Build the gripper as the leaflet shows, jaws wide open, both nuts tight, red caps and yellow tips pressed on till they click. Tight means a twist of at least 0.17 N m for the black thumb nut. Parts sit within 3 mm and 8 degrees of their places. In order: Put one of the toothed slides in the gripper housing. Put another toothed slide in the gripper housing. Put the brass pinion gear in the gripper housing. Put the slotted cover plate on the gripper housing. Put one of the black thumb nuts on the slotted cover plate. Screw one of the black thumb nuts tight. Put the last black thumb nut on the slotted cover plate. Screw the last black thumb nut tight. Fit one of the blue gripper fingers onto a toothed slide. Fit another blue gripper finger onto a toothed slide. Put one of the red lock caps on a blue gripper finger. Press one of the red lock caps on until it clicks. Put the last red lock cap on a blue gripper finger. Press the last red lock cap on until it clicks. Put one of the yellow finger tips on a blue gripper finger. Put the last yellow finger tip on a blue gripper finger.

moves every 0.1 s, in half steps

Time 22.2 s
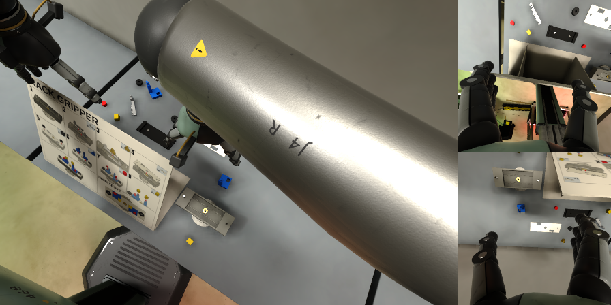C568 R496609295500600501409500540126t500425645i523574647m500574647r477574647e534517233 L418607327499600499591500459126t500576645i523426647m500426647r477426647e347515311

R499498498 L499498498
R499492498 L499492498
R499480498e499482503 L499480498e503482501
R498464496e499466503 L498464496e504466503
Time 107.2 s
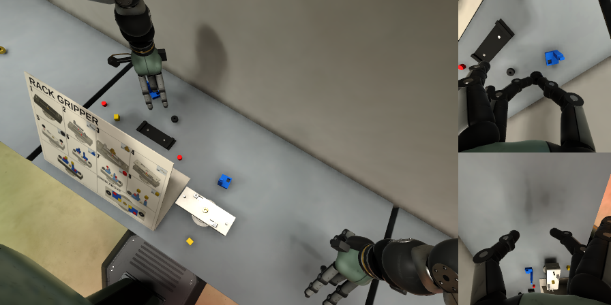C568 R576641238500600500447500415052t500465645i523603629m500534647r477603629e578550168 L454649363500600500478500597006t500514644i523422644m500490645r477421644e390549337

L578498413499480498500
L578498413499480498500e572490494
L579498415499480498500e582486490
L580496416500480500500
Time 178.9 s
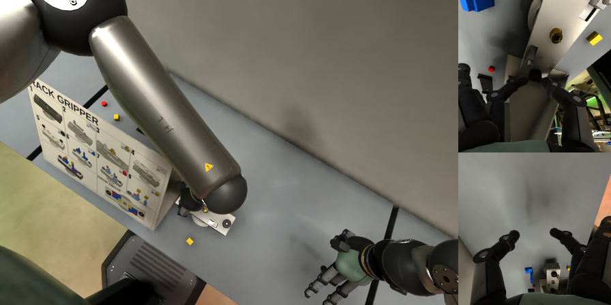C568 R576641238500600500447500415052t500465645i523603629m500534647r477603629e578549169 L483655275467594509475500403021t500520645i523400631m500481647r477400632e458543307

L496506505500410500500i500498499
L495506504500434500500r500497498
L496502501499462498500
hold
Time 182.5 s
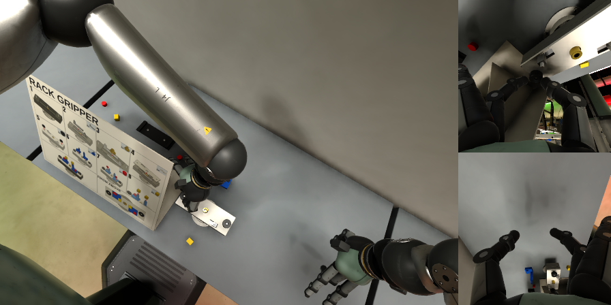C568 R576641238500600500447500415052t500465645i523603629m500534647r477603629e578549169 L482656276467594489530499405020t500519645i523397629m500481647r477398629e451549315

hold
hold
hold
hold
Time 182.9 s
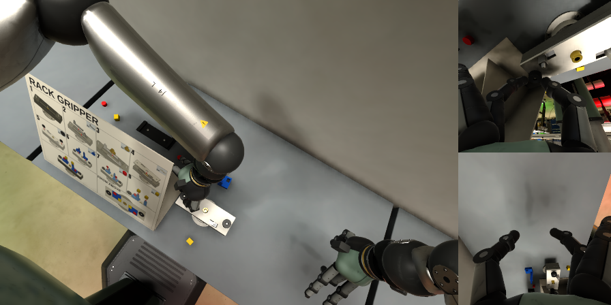C568 R576641238500600500447500415052t500465645i523603629m500534647r477603629e578549168 L483656276468594487535499406020t500520645i523397629m500481647r477398629e450550316

hold
L497498500500502500500m500504500
L497498500500504500500m500506500
L497500500500512500500m500506500
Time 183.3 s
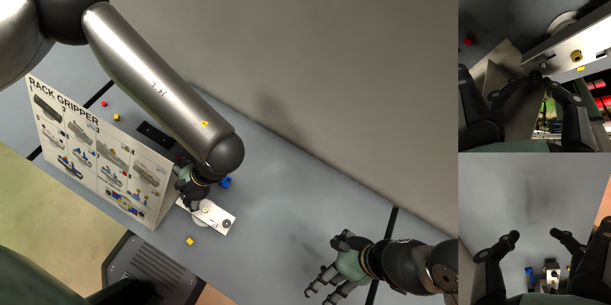C568 R576641238500600500447500415052t500465645i523603629m500534647r477603629e578549169 L482656276468594487534499406019t500520645i523397629m500483647r477398629e450550316

L499500498500522500500t500497499m500504498
L499500496502536499500t500493498i500502502m500508496r500503503
L498500494502552499500i500504503r500505504
L498498494501574502500t500493498i500505504r500506505
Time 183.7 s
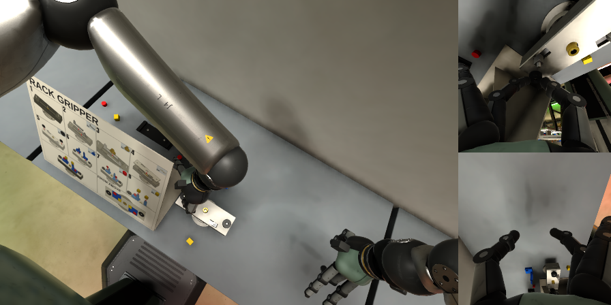C568 R576641238500600500447500415052t500465645i523603629m500534647r477603629e578549169 L483656276466594495514499401016t500519645i523398630m500485646r477399630e455547311

L498500494501592502500m500507498
L497500492500598500500i500506504m500507498r500505504
L497500492500596500500i500506505m500508498r500505504
L495502494500582500500t500496499i500506504m500509497r500505503
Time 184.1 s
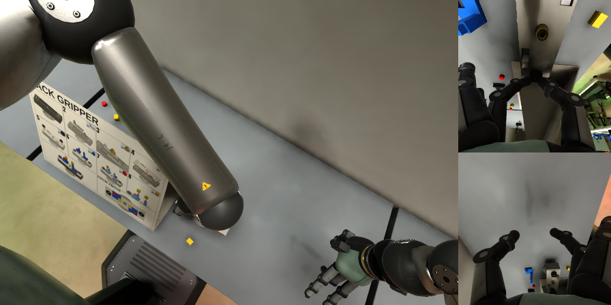C568 R576641238500600500447500415052t500465645i523603629m500534647r477603629e578549169 L483656275470594517449499414009t500514643i523405635m500488645r477405636e463539299

L495502494500562500500t500496499i500507504m500510496r500503502
L494502495500534500500i500504503m500511496r500503502
Lt500495498i500505503m500512495r500505503
Lt500494498i500506503m500513494
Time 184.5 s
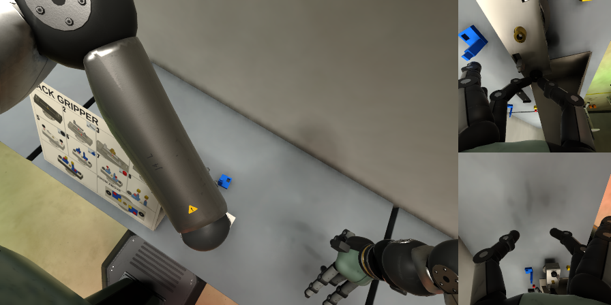C568 R576641238500600500447500415052t500465645i523603629m500534647r477603629e578549169 L483656275478594528421500439008t500514643i523411639m500488646r477410639e465536296

Lt500493497i500505503m500515493r500505503
Li500503502r500504502
L496498498t500496498i500497498m500510495r500498499
L496494498500496500500t500502500i500488492m500501499r500488492
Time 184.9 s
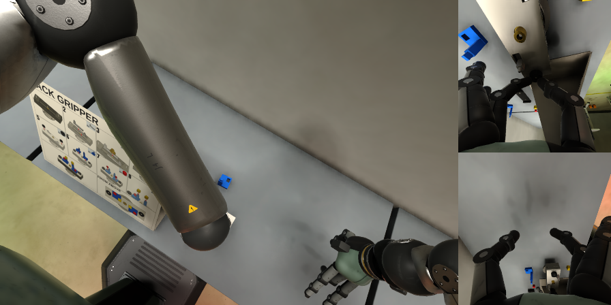C568 R576641238500600500447500415052t500465645i523603629m500534647r477603629e578549169 L483656275478594528421500439007t500514643i523416642m500488646r477415642e465536296

L496492498500474500500t500506502i500484489m500494501r500485490
L497492500499448498500t500507502m500493501r500487490
L500498503499422498500i500491493r500492493
L500500507499404498500m500497501r500496496
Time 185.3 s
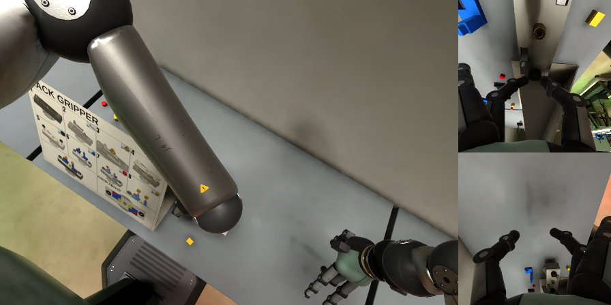C568 R576641238500600500447500415052t500465645i523603629m500534647r477603629e578549169 L483655275469594515456500410019t500519645i523399630m500482646r477399630e462539300

L499502508499394498500t500501500
L496504508499396498500
L494506505500412500500m500501500
L494506502500434500500
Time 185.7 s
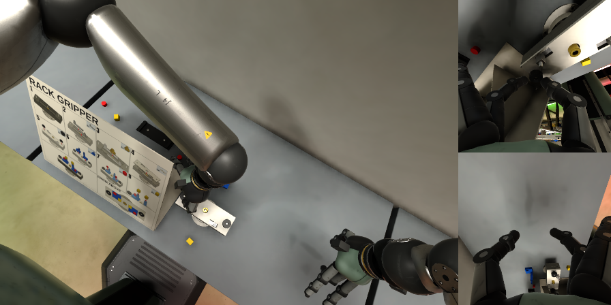C568 R576641238500600500447500415052t500465645i523603629m500534647r477603629e578549169 L482656276467594491526500403020t500520645i523397629m500481647r477398629e453547313

L497502500500464500500
hold
hold
L497500500
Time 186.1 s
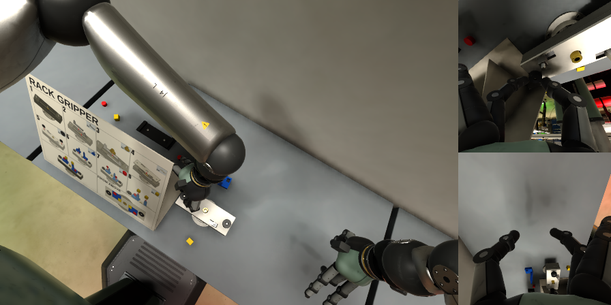C568 R576641238500600500447500415052t500465645i523603629m500534647r477603629e578549168 L483656276467594488535500406020t500520645i523397629m500482647r477398629e450550316

Lt500499500m500502500
Lt500495500m500506500
L496500498499504498500t500500501
L496500498500512500500t500499500m500502499
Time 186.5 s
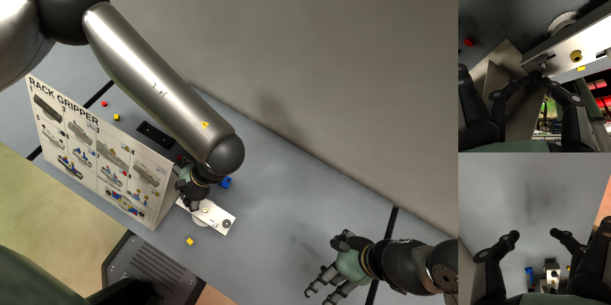C568 R576641238500600500447500415052t500465645i523603629m500534647r477603629e578549169 L483656276468594488533499405018t500519645i523397629m500484648r477398629e450549316

L498500497502522499500t500495498i500502502m500509496r500502502
L498500497502538499500i500504503r500503503
L499500496500552500500t500493498m500509497r500504504
L498498494500574500500i500504503r500506505
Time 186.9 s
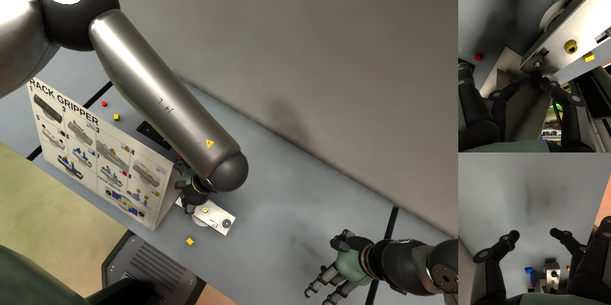C568 R576641238500600500447500415052t500465645i523603629m500534647r477603629e578549169 L483656276466594499501500400013t500517645i523402632m500486646r477401632e455546311

L500500493500592500500i500506504
L498500491502598499500m500508497
L497500490502596499500t500496498i500505504m500509497r500504503
L497502492500582500500t500495498i500504503m500510496r500505504
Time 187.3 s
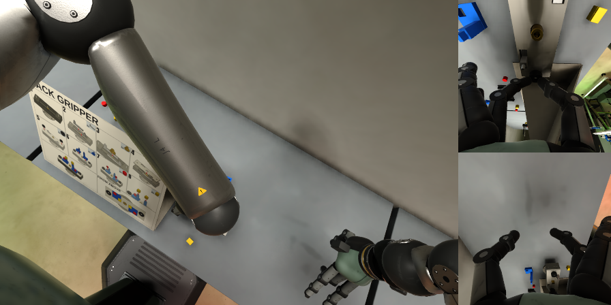C568 R576641238500600500447500415052t500465645i523603629m500534647r477603629e578549169 L483656275474594522436500424008t500514643i523407637m500488646r477406636e463539300

L495502494500562500500i500505503m500511495r500505504
L496502495500534500500t500495498i500506504m500512495
Li500506503m500513494r500501501
Lt500494498i500505503m500514494
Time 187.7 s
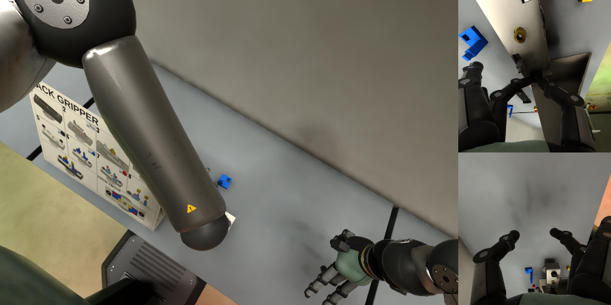C568 R576641238500600500447500415052t500465645i523603629m500534647r477603629e578549169 L483656275479594527421500439007t500513643i523415641m500488646r477409639e464536296

Lt500493497i500505503m500516493
L498500497
L496496495t500496498i500497499m500511495r500497498
L496492495500496500500t500502501i500487492m500501499r500495496
L498492497500474500500t500506502i500485490m500494501r500490491
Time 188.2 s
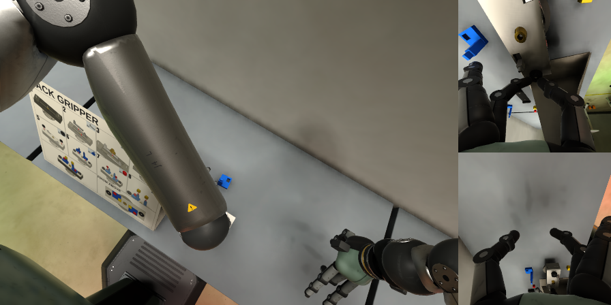C568 R576641238500600500447500415052t500465645i523603629m500534647r477603629e578549169 L483656275478594527423500436008t500514643i523409638m500488646r477407637e464536296

L497494500499448498500t500507502i500488491m500493501r500491492
L499498506499420498500t500505501i500491492r500491492
L499500508499404498500m500497500
L499502508499396498500r500493494
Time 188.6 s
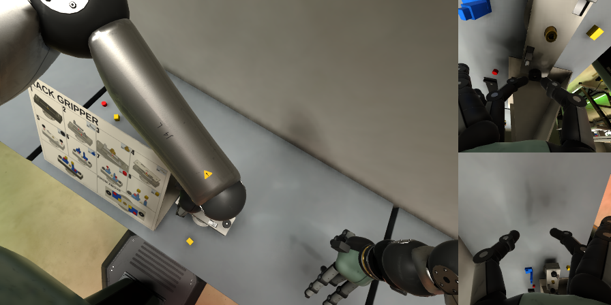C568 R576641238500600500447500415052t500465645i523603629m500534647r477603629e578549169 L483655275467594509474500403020t500519645i523399630m500482646r477401633e460541303

L498504507499398498500i500498499r500496496
L494506505498412501500r500496496
L494506502498434501500r500499499
L496502501500462500500r500499499
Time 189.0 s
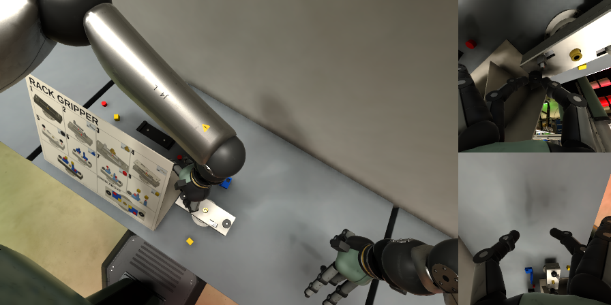C568 R576641238500600500447500415052t500465645i523603629m500534647r477603629e578549169 L483656276468594488533499406020t500520645i523397629m500482646r477397629e451549315

L497500500
hold
hold
L497498500500502500500m500501500
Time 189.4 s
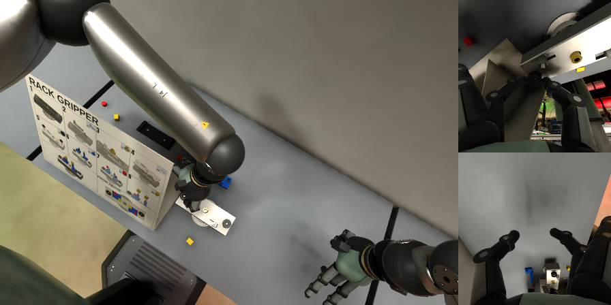C568 R576641238500600500447500415052t500465645i523603629m500534647r477603629e578549168 L483657276468594488535500406020t500520645i523397629m500482646r477398629e450550316

L497498500500506500500m500504500
L497500500502514499500
L496500498502522499500m500504500
L498498497500536500500t500497499m500503499
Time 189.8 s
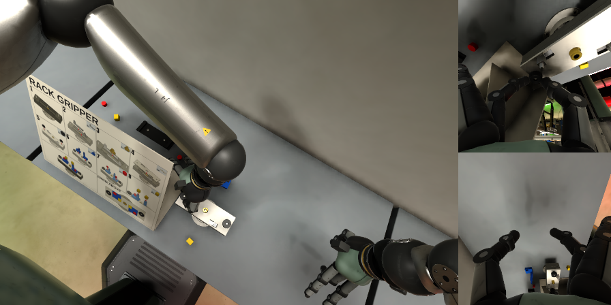C568 R576641238500600500447500415052t500465645i523603629m500534647r477603629e578549169 L483657276467594492523500403018t500520645i523397629m500484647r477398629e452548314

L499498496500552500500t500494498i500502502m500507497r500504503
L500498493500574500500i500504504r500505504
L497500492500590500500t500495499i500505504r500505504
L497500492500598500500t500496499i500504503m500506498e539464439
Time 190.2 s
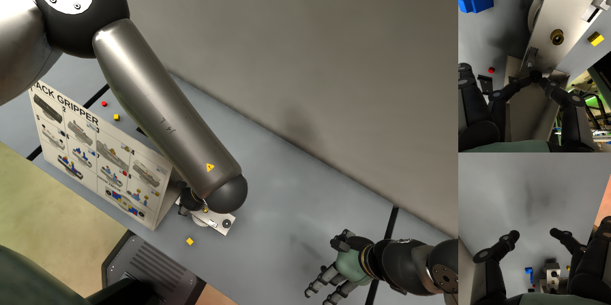C568 R576641238500600500447500415052t500465645i523603629m500534647r477603629e578549169 L483656276467594509474500403011t500516644i523401632m500487645r477402632e460543305

L496500491500596500500t500497499i500504503m500506498r500504503e532460442
L496500491500580500500t500496499i500506504m500507498r500505504e521470457
L495500494500562500500t500496499i500507505m500509497r500505504
L496500495500534500500t500496499i500507504m500510497r500506504
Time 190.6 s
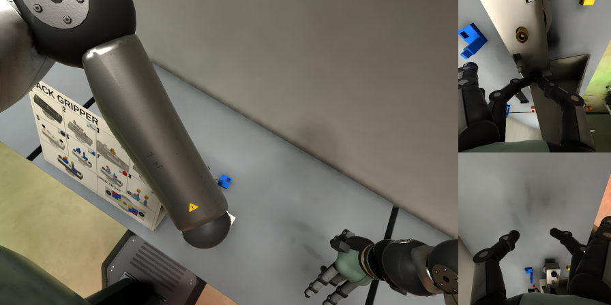C568 R576641238500600500447500415052t500465645i523603629m500534647r477603629e578549169 L483656275478594527421500438007t500513643i523408638m500488645r477407637e464536296

Lt500496499i500507504m500511496r500507504
Lt500495498i500507504m500512495r500507504
L496502498499500498500m500513494r500506503
Lt500493497i500505503m500514493r500505503
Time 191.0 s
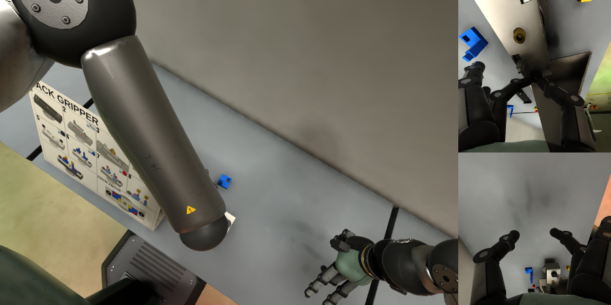C568 R576641238500600500447500415052t500465645i523603629m500534647r477603629e578549169 L483656275479594527420500440007t500513643i523416642m500488645r477415641e465535295

Li500505503m500515493r500505503
L498500497
L498496497t500496499i500497498m500510496r500497498
L498494497500494500500t500502501i500486492m500501500r500487492
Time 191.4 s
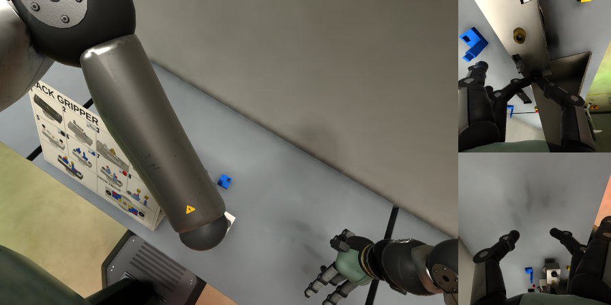C568 R576641238500600500447500415052t500465645i523603629m500534647r477603629e578549169 L483656275479594527420500439007t500513643i523417643m500488645r477417642e465535295

L496492498500472500500t500506502i500483489m500494501r500486492
L497492500500446500500t500507502i500487491m500493502r500483488
L500496503499420498500i500490492m500494501
L499500508499402498500
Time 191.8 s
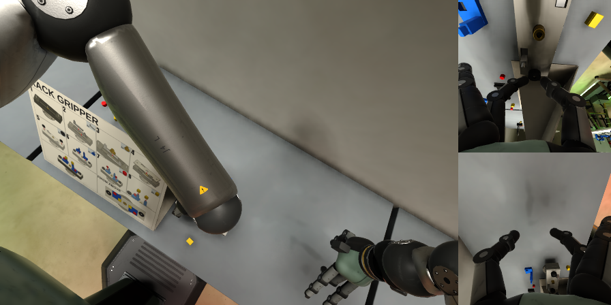C568 R576641238500600500447500415052t500465645i523603629m500534647r477603629e578549169 L483655275471594518448500415018t500519645i523401632m500482647r477400631e462538300

L497504510500394500500m500499500
L496504508500396500500
L495506504500412500500
L494506502499434498500
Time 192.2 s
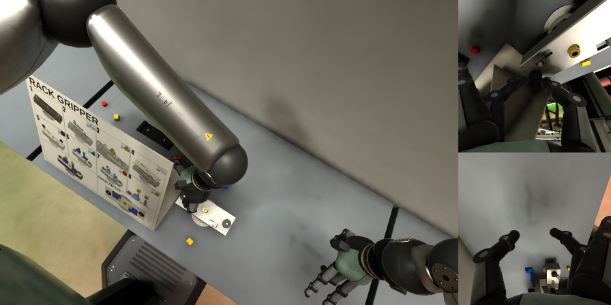C568 R576641238500600500447500415052t500465645i523603629m500534647r477603629e578549169 L483656276467594491526500403020t500520645i523398630m500482647r477397629e454547312

L496502501499464498500
L497500500500488500500
hold
hold
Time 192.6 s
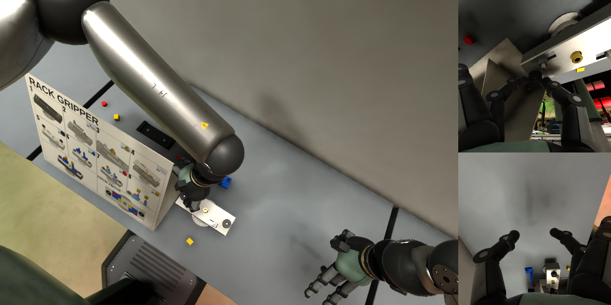C568 R576641238500600500447500415052t500465645i523603629m500534647r477603629e578549168 L483657276468594488536500407021t500520645i523398630m500482647r477397629e450549315

L497500500500502500500t500499500m500502500
L497498500500506500500m500505500
L497498500500512500500
L496500498500522500500t500496499m500504499r500501501
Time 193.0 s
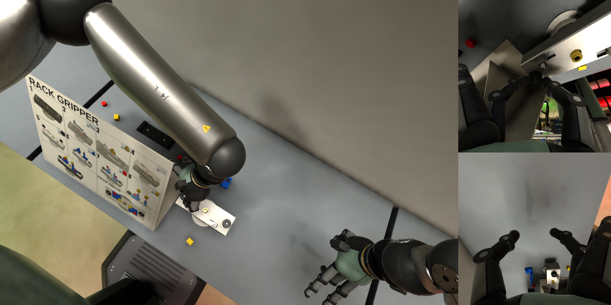C568 R576641238500600500447500415052t500465645i523603629m500534647r477603629e578549169 L483657276467594490529500404019t500520645i523398630m500484647r477397629e451548314

L498500497500536500500t500493498i500502502m500507497r500504504
L499498496502552499500i500504503r500506505
L499498496502574499500t500493498i500504504m500508497
L498500494500592500500i500504503
